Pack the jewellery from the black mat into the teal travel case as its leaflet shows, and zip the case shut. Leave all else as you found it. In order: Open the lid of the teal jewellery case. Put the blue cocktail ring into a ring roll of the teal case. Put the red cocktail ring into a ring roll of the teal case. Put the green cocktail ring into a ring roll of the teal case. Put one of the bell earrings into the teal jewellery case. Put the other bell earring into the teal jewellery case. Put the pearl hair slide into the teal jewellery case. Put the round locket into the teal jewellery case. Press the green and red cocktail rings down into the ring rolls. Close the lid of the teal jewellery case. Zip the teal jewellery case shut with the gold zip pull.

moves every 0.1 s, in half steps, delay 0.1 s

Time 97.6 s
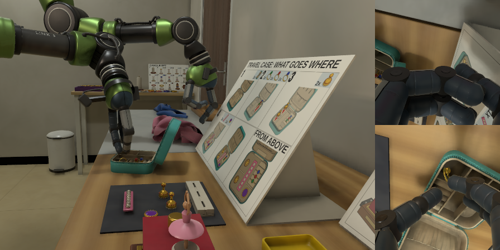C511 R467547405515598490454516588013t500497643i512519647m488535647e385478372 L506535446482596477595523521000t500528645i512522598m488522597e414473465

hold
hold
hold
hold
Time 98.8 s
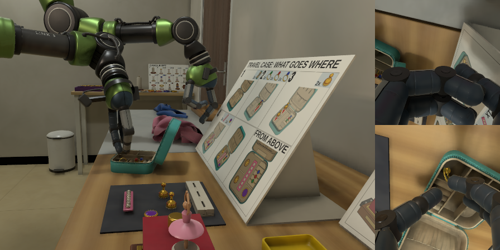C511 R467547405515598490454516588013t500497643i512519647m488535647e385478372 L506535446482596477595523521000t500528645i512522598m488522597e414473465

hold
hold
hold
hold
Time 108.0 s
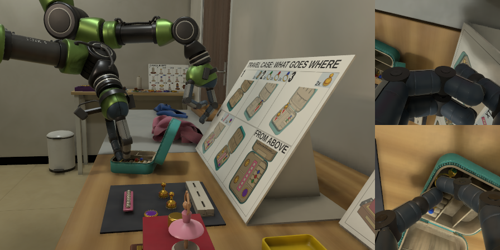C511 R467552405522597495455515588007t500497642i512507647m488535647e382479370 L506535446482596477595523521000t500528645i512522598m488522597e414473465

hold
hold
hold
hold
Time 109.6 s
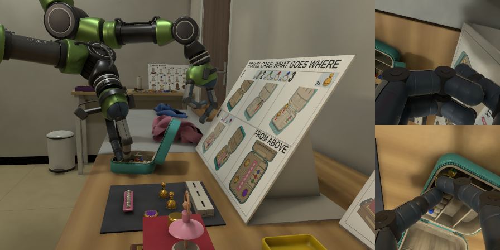C511 R467552405522597495455515588007t500497642i512507646m488535647e382479370 L506535446482596477595523521000t500528645i512522598m488522597e414473465

hold
hold
hold
hold
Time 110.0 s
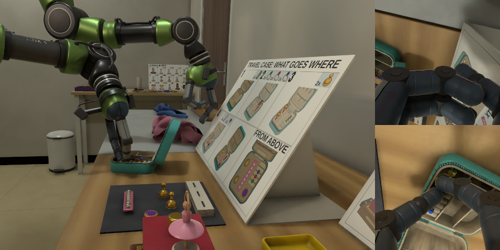C511 R467552405522597495455515588007t500497642i512507646m488535647e382479370 L506535446482596477595523521000t500528645i512522598m488522597e414473465

hold
hold
hold
hold
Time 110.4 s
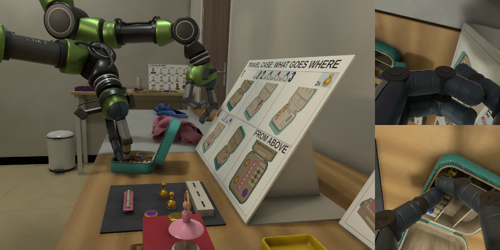C511 R467552405522597495455515588007t500497642i512507646m488535647e382479370 L506535446482596477595523521000t500528645i512522598m488522597e414473465

hold
hold
hold
hold
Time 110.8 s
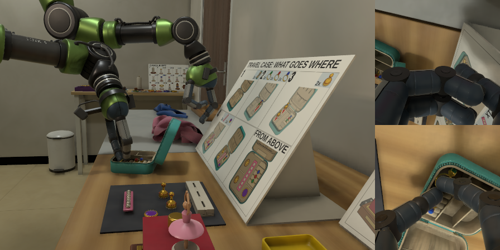C511 R467552405522597495455515588007t500497642i512507646m488535647e382479370 L506535446482596477595523521000t500528645i512522598m488522597e414473465

hold
hold
hold
hold
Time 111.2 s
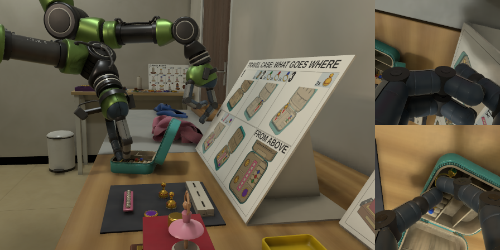C511 R467552405522597495455515588007t500497642i512507646m488535647e382479370 L506535446482596477595523521000t500528645i512522598m488522597e414473465

hold
hold
hold
hold
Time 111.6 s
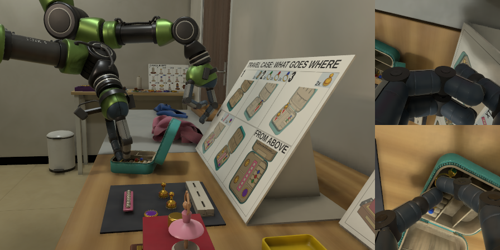C511 R467552405522597495455515588007t500497642i512507646m488535647e382479370 L506535446482596477595523521000t500528645i512522598m488522597e414473465

hold
hold
hold
hold
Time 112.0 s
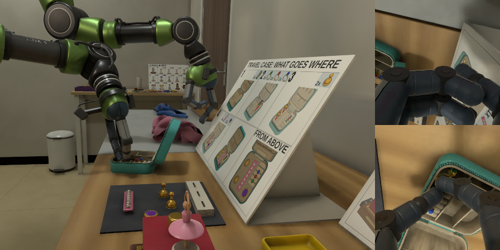C511 R467552405522597495455515588007t500497642i512507646m488535647e382479370 L506535446482596477595523521000t500528645i512522598m488522597e414473465

hold
hold
hold
hold
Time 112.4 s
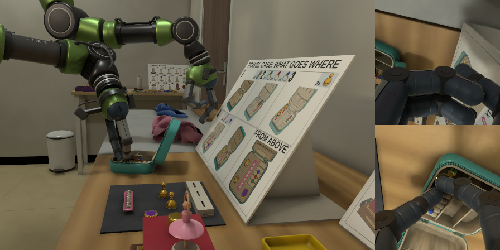C511 R467552405522597495455515588007t500497642i512507646m488535647e382479370 L506535446482596477595523521000t500528645i512522598m488522597e414473465

hold
hold
hold
hold
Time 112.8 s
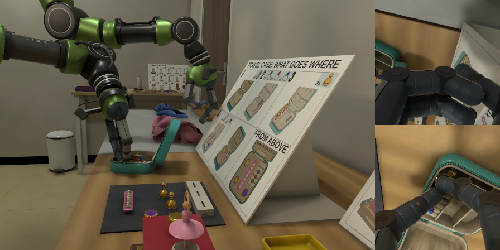C511 R467552405522597495455515588007t500497642i512507646m488535647e382479370 L506535446482596477595523521000t500528645i512522598m488522597e414473465

hold
hold
hold
hold
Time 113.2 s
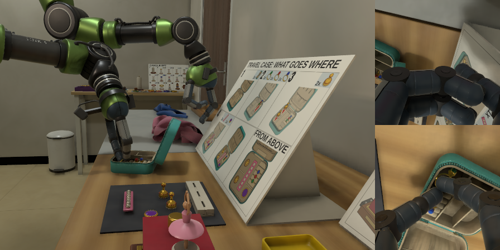C511 R467552405522597495455515588007t500497642i512507646m488535647e382479370 L506535446482596477595523521000t500528645i512522598m488522597e414473465

hold
hold
hold
hold
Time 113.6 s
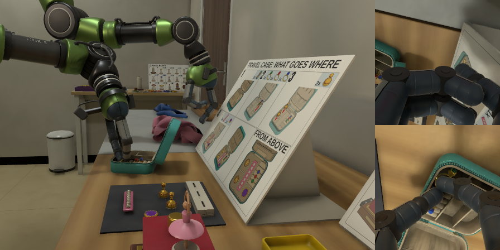C511 R467552405522597495455515588007t500497642i512507646m488535647e382479370 L506535446482596477595523521000t500528645i512522598m488522597e414473465

hold
hold
hold
hold
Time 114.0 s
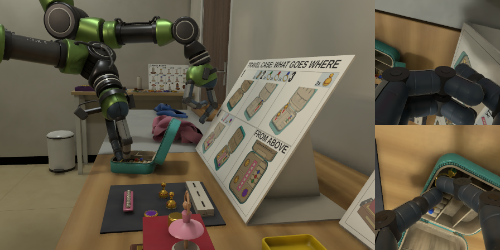C511 R467552405522597495455515588007t500497642i512507646m488535647e382479370 L506535446482596477595523521000t500528645i512522598m488522597e414473465

hold
R498496500
R498492500
R498488500
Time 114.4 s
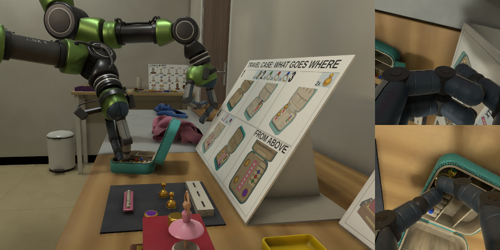C511 R467552405522597495455515588007t500497642i512507646m488535647e382479370 L506535446482596477595523521000t500528645i512522598m488522597e414473465

R498484498
R498478498
R498472498
R498468498
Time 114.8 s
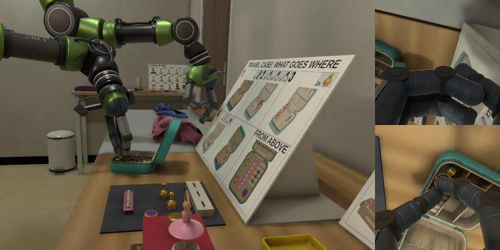C511 R467549405522597495455515588007t500497642i512507646m488535647e382479369 L506535446482596477595523521000t500528645i512522598m488522597e414473465

R498466500
R498468500
R500472500
R500480498
